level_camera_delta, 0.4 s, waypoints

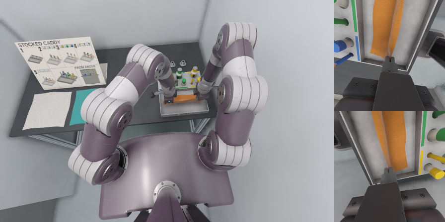R 191 778 431, -1 100 8, -10 -8 99, 2. L 6 777 412, -1 100 9, 9 9 -99, 2. Base. Head -6 66. Camera 854, 0 91 41, 100 0 0

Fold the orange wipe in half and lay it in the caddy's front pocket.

R502522482505500500498 L501523483504500500499 B500500500
